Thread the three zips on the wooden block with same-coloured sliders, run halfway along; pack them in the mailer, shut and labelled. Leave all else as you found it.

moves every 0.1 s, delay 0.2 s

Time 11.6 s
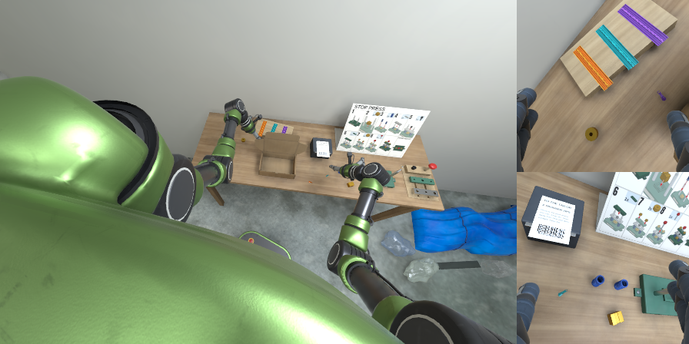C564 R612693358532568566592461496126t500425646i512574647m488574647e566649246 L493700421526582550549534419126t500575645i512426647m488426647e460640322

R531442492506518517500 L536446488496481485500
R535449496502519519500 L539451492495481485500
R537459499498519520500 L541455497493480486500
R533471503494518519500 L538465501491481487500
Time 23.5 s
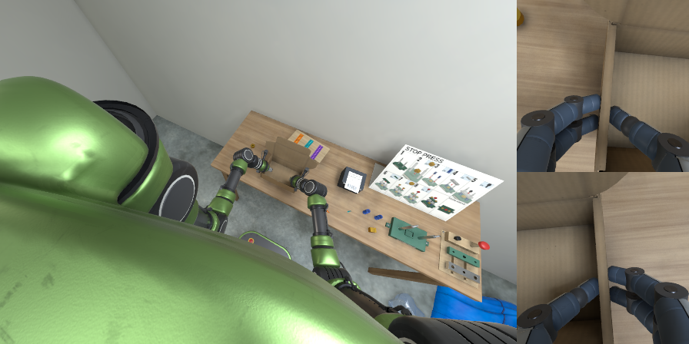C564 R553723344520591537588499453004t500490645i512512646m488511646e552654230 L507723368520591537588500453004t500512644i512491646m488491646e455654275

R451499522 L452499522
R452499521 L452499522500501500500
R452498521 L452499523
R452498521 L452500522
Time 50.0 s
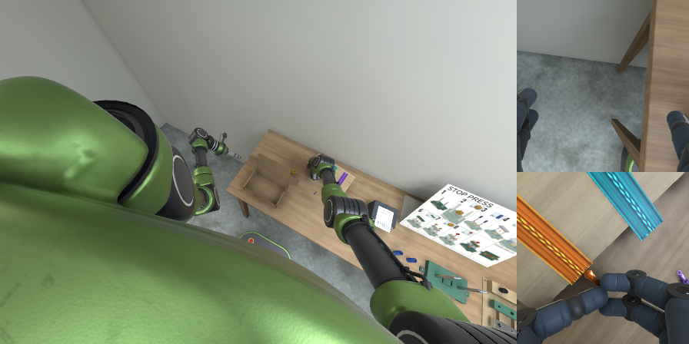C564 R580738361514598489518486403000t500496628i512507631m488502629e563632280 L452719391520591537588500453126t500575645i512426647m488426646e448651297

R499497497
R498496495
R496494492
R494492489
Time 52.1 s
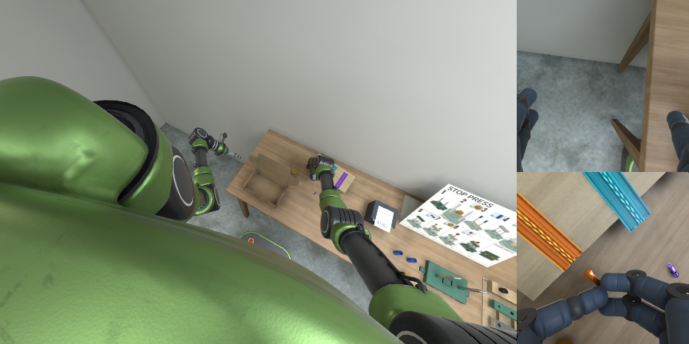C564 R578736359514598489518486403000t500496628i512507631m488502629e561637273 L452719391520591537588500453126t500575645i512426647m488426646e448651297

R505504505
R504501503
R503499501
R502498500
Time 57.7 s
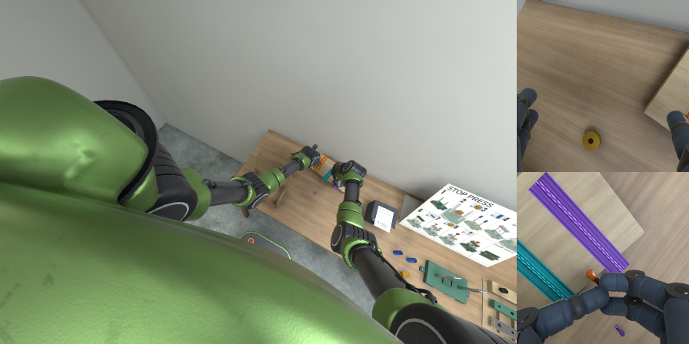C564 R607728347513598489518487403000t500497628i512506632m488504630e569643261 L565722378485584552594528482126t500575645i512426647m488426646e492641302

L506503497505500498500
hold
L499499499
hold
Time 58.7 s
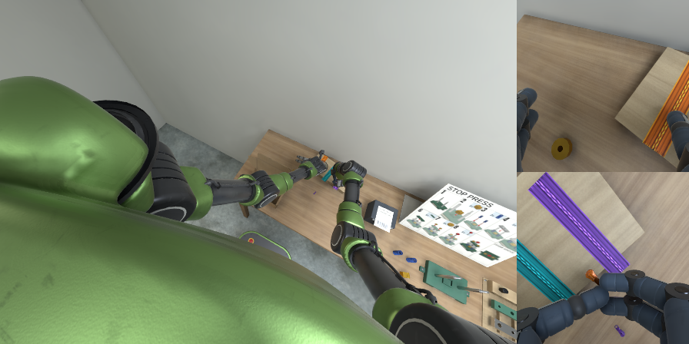C564 R607728347513598489518487403000t500497628i512506632m488504630e569643261 L573724377487577563595527486126t500575645i512426647m488426646e498638302

hold
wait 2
L500502498
L500506497
L500509497
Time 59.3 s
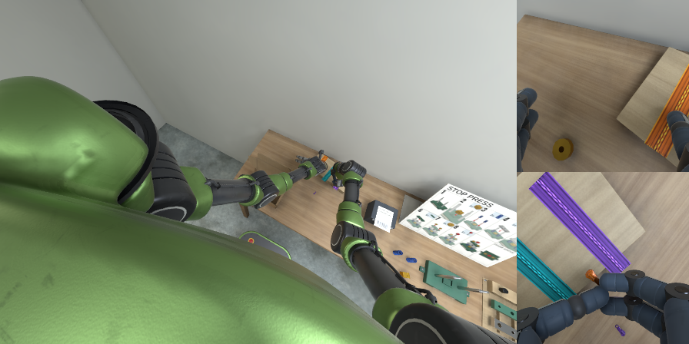C564 R607728347513598489518487403000t500497628i512506632m488504630e569643261 L573725377487577563595527486126t500575645i512426647m488426646e498638302

L499510498
L499509499
L499506499
L498505498
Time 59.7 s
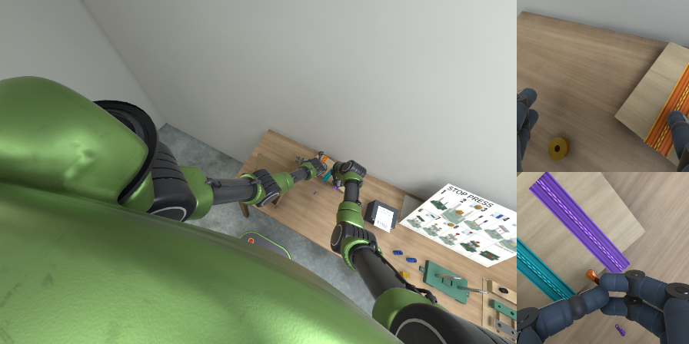C564 R607728347513598489518487403000t500497628i512506632m488504630e569643261 L573727377487577563595527486126t500575645i512426647m488426646e500637303

L497503497
L496502496
R499499499 L494501494
L493501493
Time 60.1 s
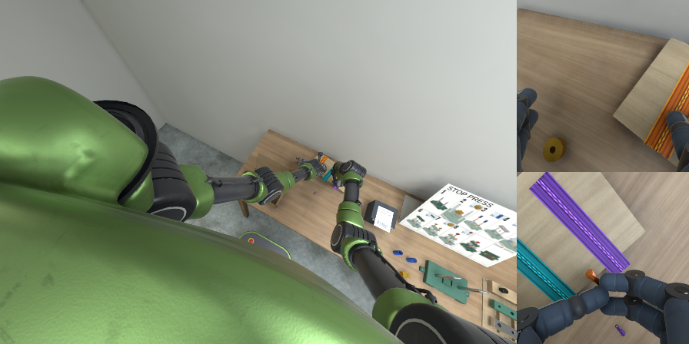C564 R607728347513598489518487403000t500497628i512506632m488504630e569643261 L573729377488577563595527486126t500575645i512426647m488426646e502635304

L492501492
L492501491
L492501491
L492501492
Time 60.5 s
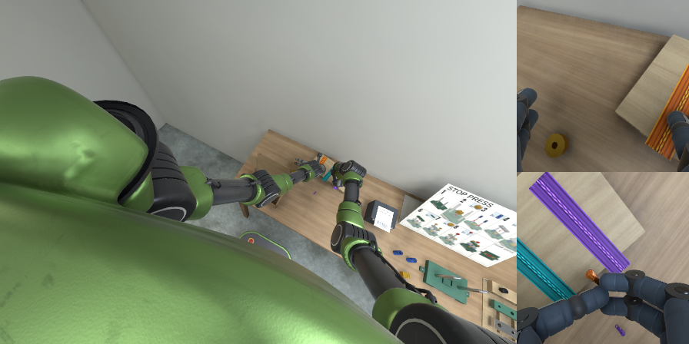C564 R607728347513598489518487403000t500497628i512506632m488504630e569643261 L572729375488577563596526487126t500576645i512426647m488426646e499638302

L492501493t500499501
L494500494
L495499496
L497497497t500498501
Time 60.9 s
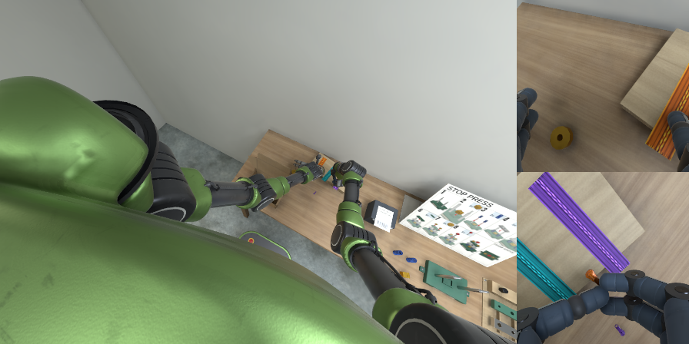C564 R607728347513598489518487403000t500497628i512506632m488504630e569643261 L570729373488577563596526487126t500576645i512426647m488426646e496640300

L497493498
L498489499
L499486500
L499489500t500500499
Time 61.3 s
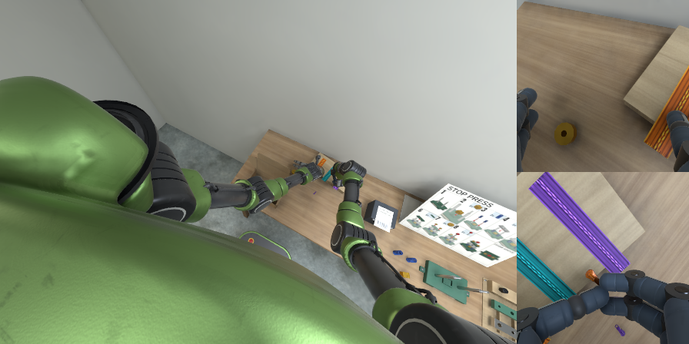C564 R607728347513598489518487403000t500497628i512506632m488504630e569643261 L569729372487577563595527486126t500575646i512426647m488426646e494642298

Lt500501499
hold
L499498499
hold
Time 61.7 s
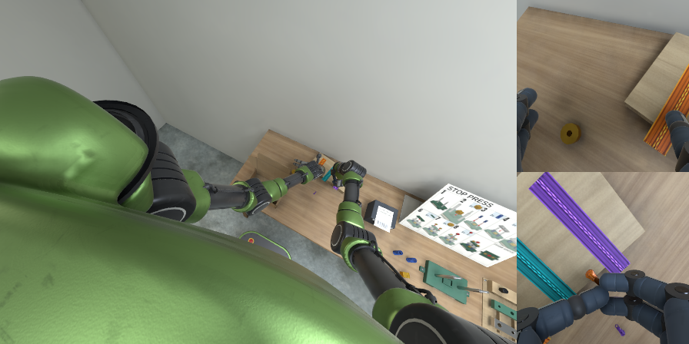C564 R607728347513598489518487403000t500497628i512506632m488504630e569643261 L569725372487577563595527486126t500574646i512426647m488426646e492643297

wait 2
R492499501500501500500 L496494503497503501500
R483501504 L491488507494506502500
R469505508500501501500 L483485513490510502500
R457509511501501501500 L475485517488514501500
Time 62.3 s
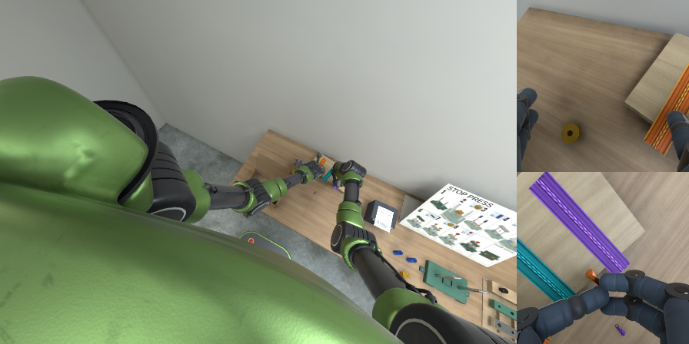C564 R606728347513598489518487403000t500497628i512506632m488504630e569643261 L569725372487577562595527485126t500575645i512426647m488426646e492643297

R447511513501502501500 L466482521487519499500
R442512514502502501500 L460478523488523497500
R444510513502502502500 L455477523491524495500
R450509512502502502500 L452480522494524493500
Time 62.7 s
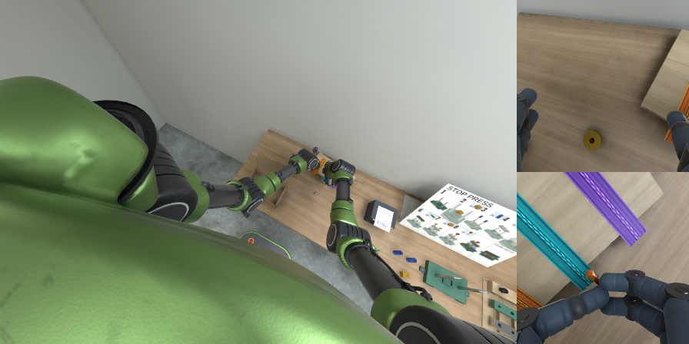C564 R594731351512599489517487402000t500497628i512506632m488504630e564643262 L562720377494584554591526469126t500575645i512426647m488426646e485645299

R463508511502502502500 L453486520498523492500
R476507510 L459490517501520491500
R488505507 L473495511502514494500
R495502503501500501500 L487497506
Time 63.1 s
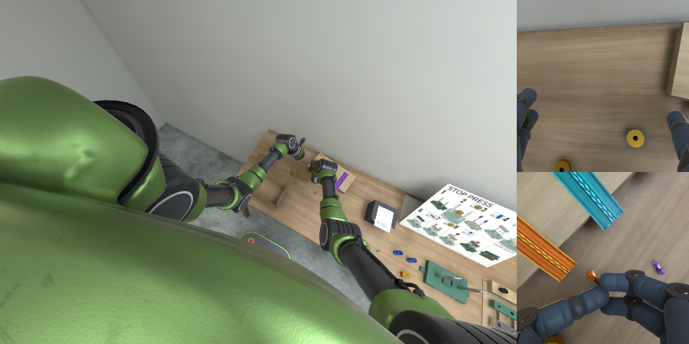C564 R577734355510599491514489402000t500497628i512506632m488504630e560643265 L547714385514588545580516443126t500575645i512426647m488426646e475648301

L496499501
L499499499500500500500
hold
hold
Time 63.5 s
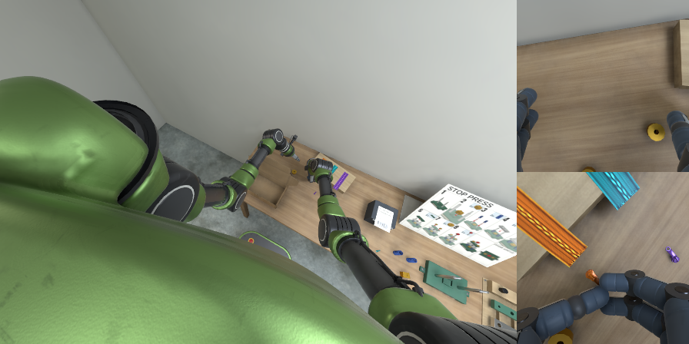C564 R574736357509599492514490401000t500497628i512506632m488504630e559641267 L541713388524586544573513433126t500575645i512426647m488426646e471648301

hold
L500500499
L501500499
L501500499
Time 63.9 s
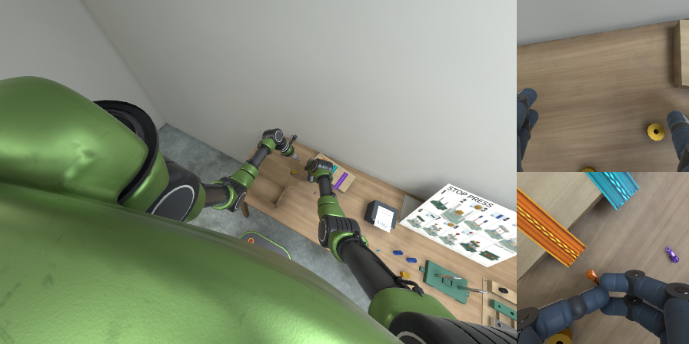C564 R574736357509599492514491401000t500497628i512506632m488504630e559641267 L541712388524586544574513434126t500575645i512426647m488426646e471649301

hold
hold
hold
R502502500
R503504501500499500500
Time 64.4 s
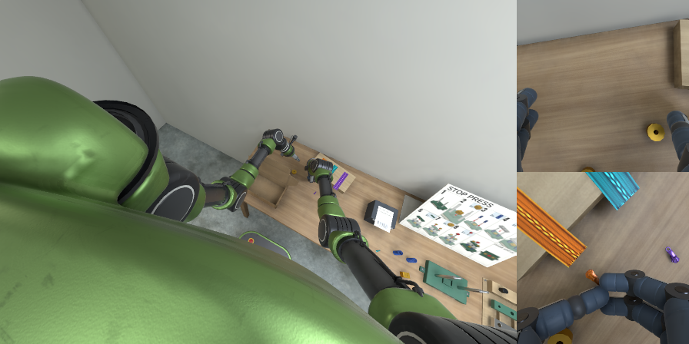C564 R574736357509599492514491401000t500497628i512506632m488504630e559641267 L541713388524587544574513434126t500575645i512426647m488426646e471648301

R505506502
R505506502
R505504502500499500500
R504502502
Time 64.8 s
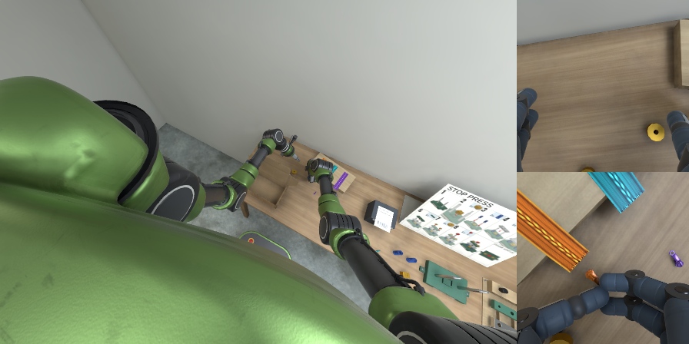C564 R575738358509599492515490402000t500497628i512506632m488504630e560640269 L541713388524587544574513434126t500575645i512426647m488426646e471648301

R503501502
R502500502
R502499501
R501499501
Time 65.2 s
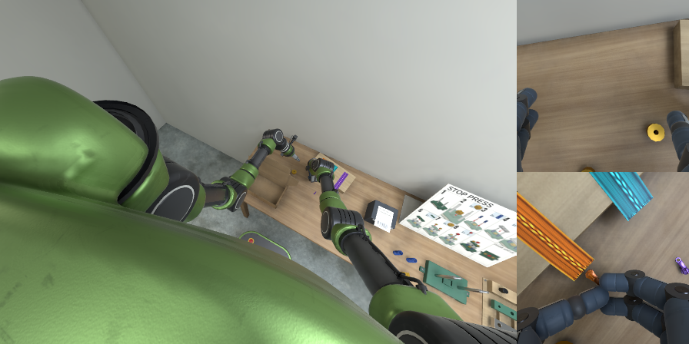C564 R577739359509599492516490402000t500497628i512506632m488504630e561638272 L541713388524587544574513434126t500575645i512426647m488426646e471648301

R501498501
R501498500
R501498500
R501498500
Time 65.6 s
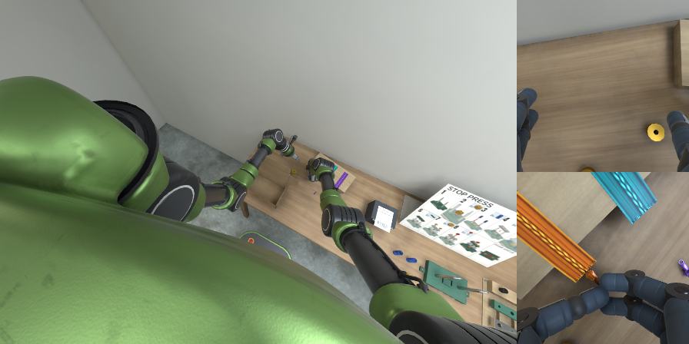C564 R577739360509599492516490402000t500497628i512506632m488504630e561637274 L541713388524587544574513434126t500575645i512426647m488426646e471648301

hold
R501498500
hold
R501497500
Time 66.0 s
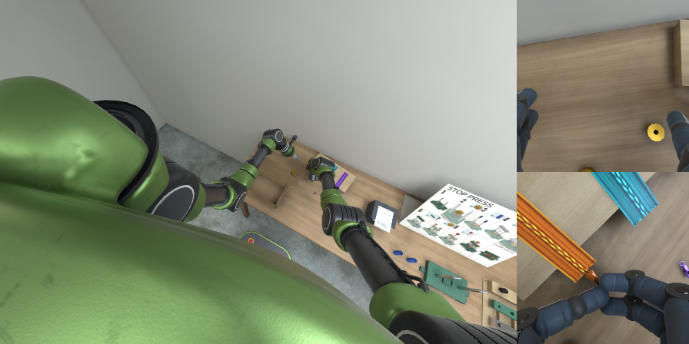C564 R577739360509599492516490402000t500497628i512506632m488504630e561636275 L541713388524587544574513434126t500575645i512426647m488426646e471648301

hold
hold
hold
hold
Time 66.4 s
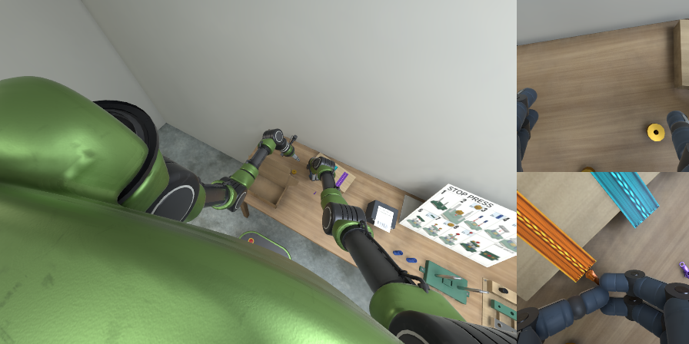C564 R578738361509599492516490402000t500497628i512506632m488504630e562636275 L541713388524587544574513434126t500575645i512426647m488426646e471648301

R499497497
R498496496
R495494493
R493492490
R491491489
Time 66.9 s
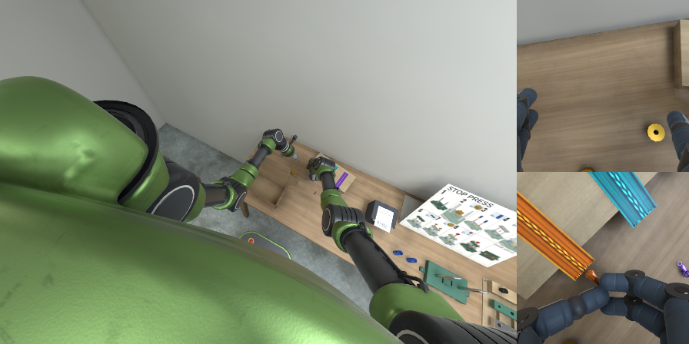C564 R578738360509599492516490402000t500497628i512506632m488504630e561637274 L541713388524587544574513434126t500575645i512426647m488426646e471648301

R492492488
R494494491
hold
hold
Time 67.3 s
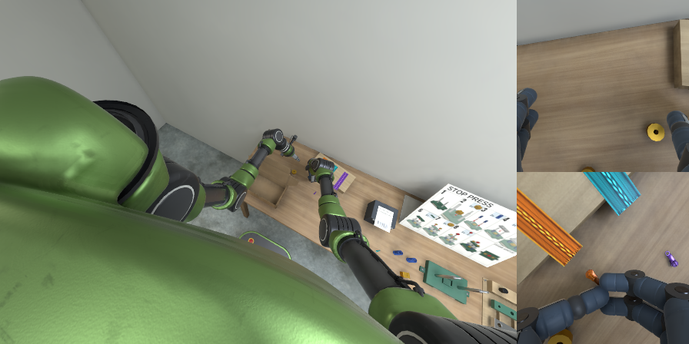C564 R575735357509599492516491402000t500497628i512506632m488504630e559641267 L541713388524587544574513434126t500575645i512426647m488426646e471648301

hold
hold
hold
hold
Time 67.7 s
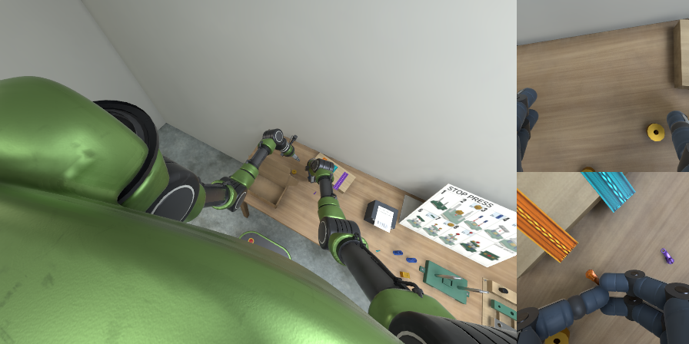C564 R575735356509599492516490402000t500497628i512506632m488504630e559642265 L541713388524587544574513434126t500575645i512426647m488426646e471648301

R500499498
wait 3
R501501501
R503503503
R504504505
R504505506501501500500
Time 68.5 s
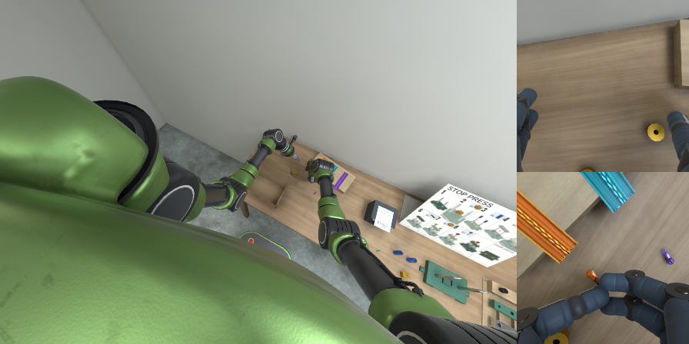C564 R575735357509599492516490402000t500497628i512506632m488504630e559642266 L541713388524587544574513434126t500575645i512426647m488426646e471648301

R504505506
R504505506
R504504505
R503503503
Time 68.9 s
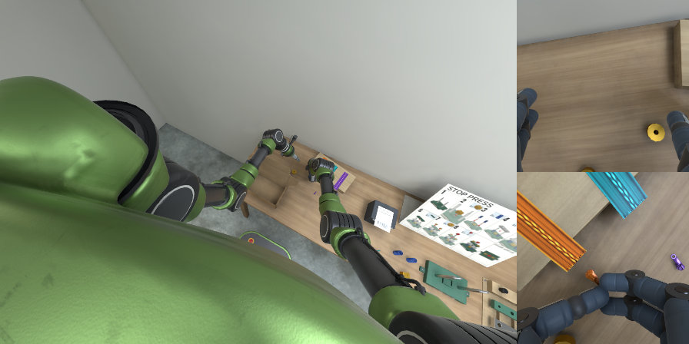C564 R576737359509599492515491402000t500497628i512506632m488504630e560640270 L541713388524587544574513434126t500575645i512426647m488426646e471648301

R502501501
R501499500
R501499500
hold
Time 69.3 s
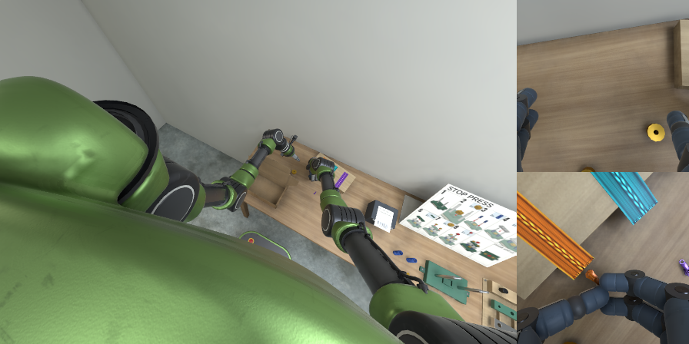C564 R577738360509599492515491402000t500497628i512506632m488504630e561637274 L541713388524587544574513434126t500575645i512426647m488426646e471648301

R500499499
hold
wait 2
R500498499
hold
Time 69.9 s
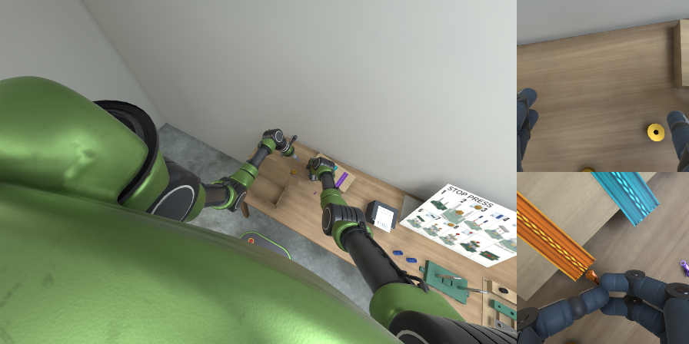C564 R578738361509599492515491402000t500497628i512506632m488504630e561636275 L541713388524587544574513434126t500575645i512426647m488426646e471648301

R501498500
R501498500
hold
R501498500
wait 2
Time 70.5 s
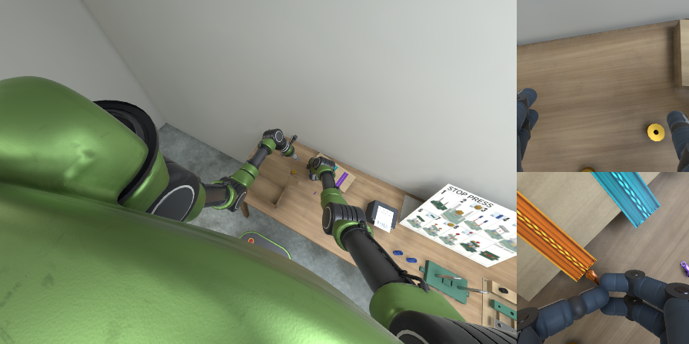C564 R578738361509599492515491402000t500497628i512506632m488504630e562636275 L541713388524587544574513434126t500575645i512426647m488426646e471648301

hold
R499499498
hold
R498500498
hold
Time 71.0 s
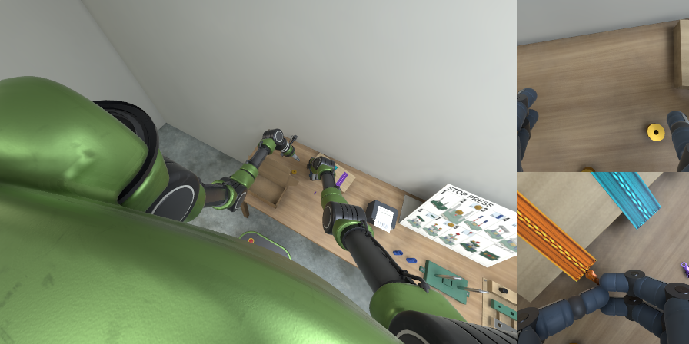C564 R578738361509599492515491402000t500497628i512506632m488504630e562635276 L541713388524587544574513434126t500575645i512426647m488426646e471648301

hold
R500499499
hold
R501499500
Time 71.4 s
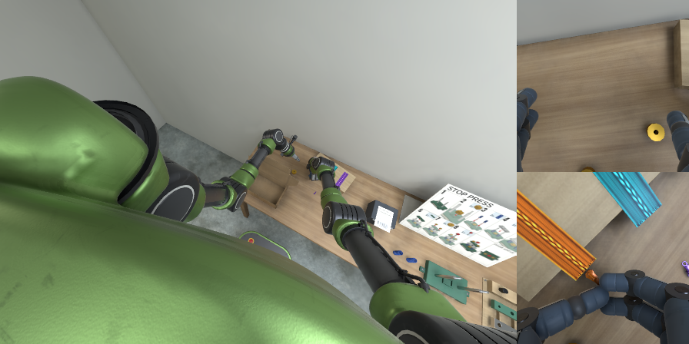C564 R578739361509599492515491402000t500497628i512506632m488504630e562635276 L541713388524587544574513434126t500575645i512426647m488426646e471648301

R501499500
R501499500
R501499499
hold
